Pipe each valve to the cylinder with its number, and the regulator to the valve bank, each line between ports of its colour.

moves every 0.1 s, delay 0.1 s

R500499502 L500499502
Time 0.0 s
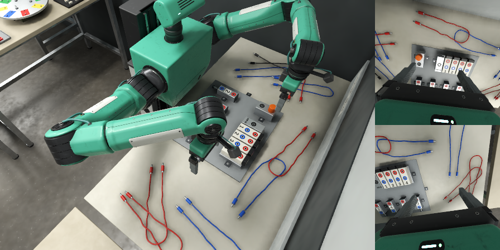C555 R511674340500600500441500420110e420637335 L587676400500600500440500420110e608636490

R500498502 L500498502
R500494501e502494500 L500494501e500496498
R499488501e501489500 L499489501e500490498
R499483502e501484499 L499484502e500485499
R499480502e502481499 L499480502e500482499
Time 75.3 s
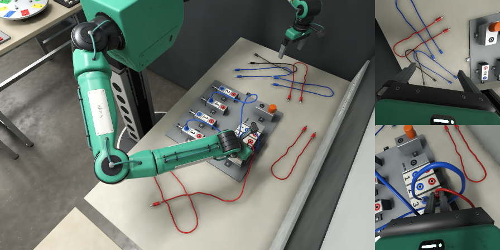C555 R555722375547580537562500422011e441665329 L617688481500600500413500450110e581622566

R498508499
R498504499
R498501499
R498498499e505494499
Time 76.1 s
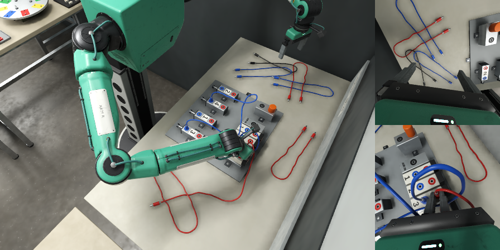C555 R555722375545582536562500422011e442664329 L618688481500600500413500450110e581622566

hold
hold
hold
hold
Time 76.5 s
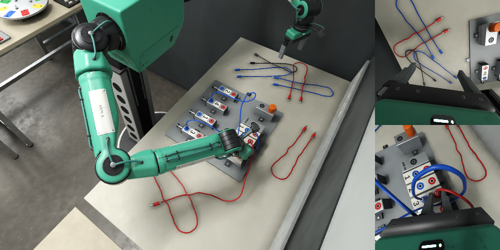C555 R555722375545582536562500422020e442663329 L617688481500600500413500450110e581622566

hold
hold
R493488496
R488476491500500500500
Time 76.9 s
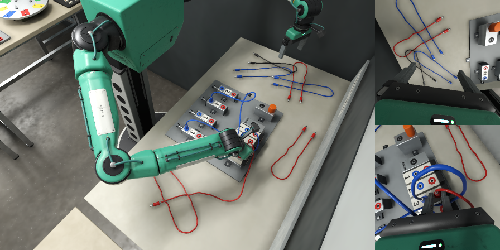C555 R555722375545582535562500422020e442663329 L617688481500600500413500450110e581622566

R484464489499500502500
R484457490497501505500
R484453492493504509500
R484455494491509513500e512463493
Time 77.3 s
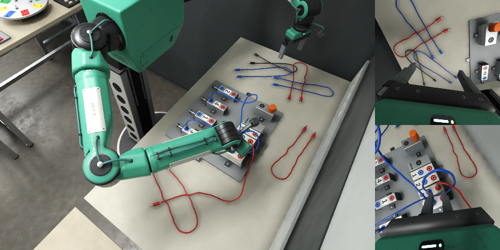C555 R549705370541585532561501421020e438656325 L617688480500600500413500450110e581622566

R479471494491516515500e510469495
R473487492492522515500
R468497490494524515500
R466499489495525515503
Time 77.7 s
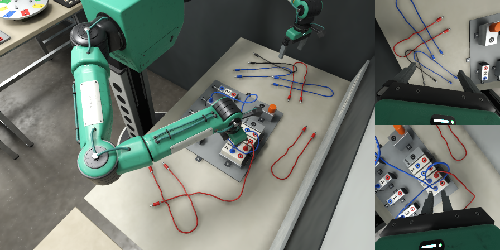C555 R541695368529595514542501409020e440644322 L618688481500600500413500450110e581622566

R464500489497525515500
R463501489498525515500
R462500488499525515500
R463499488501524515504
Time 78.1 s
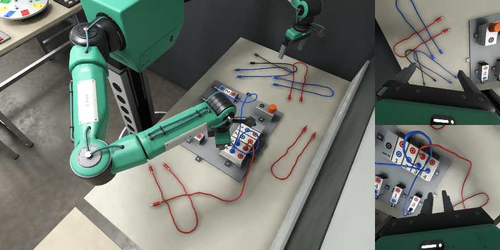C555 R526695363510599501506501400023e437640321 L617688481500600500413500450110e581622566

R469499491502520512500
R478500494502514508500
R488500497501508505500
hold
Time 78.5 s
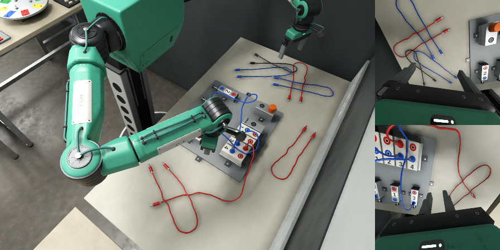C555 R513695359493600503475501403027e432640320 L617688481500600500413500450110e581622566

R499499501
hold
hold
hold
R493504498501503504500
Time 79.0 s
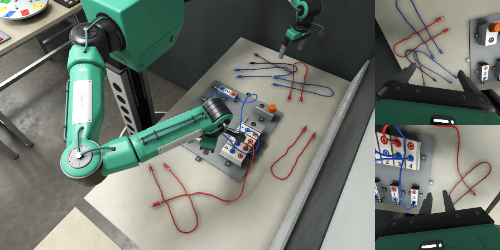C555 R513695359492600503474501404027e432640320 L617688481500600500413500450110e581622566

R486510497503507510500e504501501
R478517495506511516500
R473521494508514520504
R469525493510516521500
